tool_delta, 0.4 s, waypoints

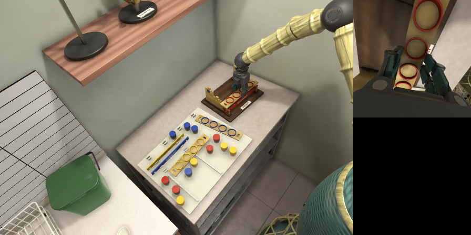R 227 1021 978, -1 100 -2, 65 -1 -76, 53. Base. Camera 1123, -13 77 62, 99 16 0

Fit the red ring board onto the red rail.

R499500507500500500494 B500500500
